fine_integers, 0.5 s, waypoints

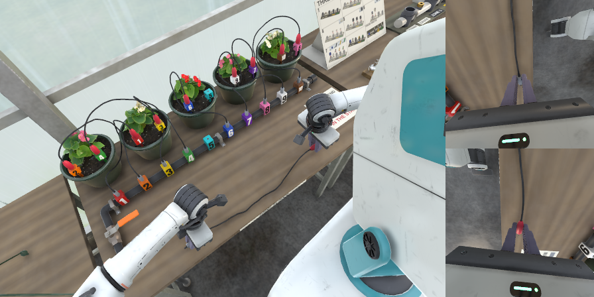R 359 -339 53, 2 -24 -97, 99 -12 5, 17. L 385 195 54, 4 23 -97, -100 4 -4, 13. Base. Camera 133 165 813, 49 -28 -83, -63 -77 -12
35871,-33939,5334,22029,19433,-2138,1704,38532,19546,5447,-20412,21179,2018,1329,0,0,0

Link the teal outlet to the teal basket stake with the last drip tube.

49201,-29471,19895,25751,17713,5406,34,48222,10114,19370,-24400,20819,-5088,8,-20,-2,-2
